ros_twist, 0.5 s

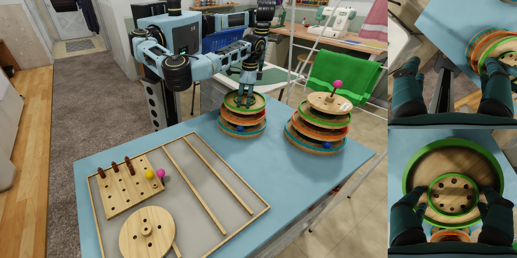R 467 -45 142, 1 1 -100, -33 94 0, 105, tips 19 -59 131, 19 62 131, -19 61 131, -19 -61 131. L 425 137 223, 0 0 -100, 41 -91 0, 112, tips 19 66 131, 19 -66 131, -19 -66 131, -19 66 131. Base. Camera 728 -740 555, -48 61 -63, 80 60 -3

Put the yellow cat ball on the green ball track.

right_twist: {linear: {x: 0.000, y: 0.000, z: 0.039}, angular: {x: 0.00, y: 0.00, z: 0.00}}
right_gripper: {position: 0.082}
right_thumb: {thumb_x: 0.000, thumb_y: 0.002, thumb_z: 0.000}
right_index: {index_x: 0.000, index_y: -0.012, index_z: 0.000}
right_middle: {middle_x: 0.000, middle_y: -0.007, middle_z: 0.000}
right_ring: {ring_x: 0.000, ring_y: 0.010, ring_z: 0.001}
left_twist: {linear: {x: -0.001, y: 0.000, z: 0.000}, angular: {x: 0.00, y: 0.00, z: 0.00}}
left_gripper: {position: 0.112}
left_thumb: {thumb_x: 0.000, thumb_y: 0.000, thumb_z: 0.000}
left_index: {index_x: 0.000, index_y: 0.000, index_z: 0.000}
left_middle: {middle_x: 0.000, middle_y: 0.000, middle_z: 0.000}
left_ring: {ring_x: 0.000, ring_y: 0.000, ring_z: 0.000}
cmd_vel: {linear: {x: 0.000, y: 0.000}, angular: {z: 0.000}}
